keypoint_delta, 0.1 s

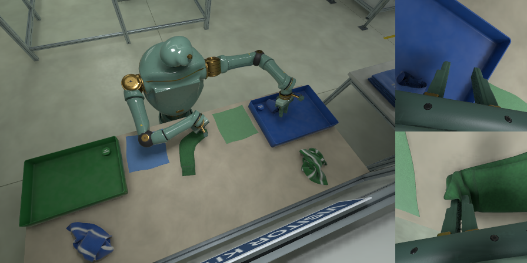R 73 1044 554, 22 96 19, -73 29 -62, 4. L 573 920 612, 26 91 -33, -77 -1 -63, 36. Base. Camera 1094, 4 89 46, 100 -4 0

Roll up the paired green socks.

R497500497500500500507498506 L500500500 B500500500
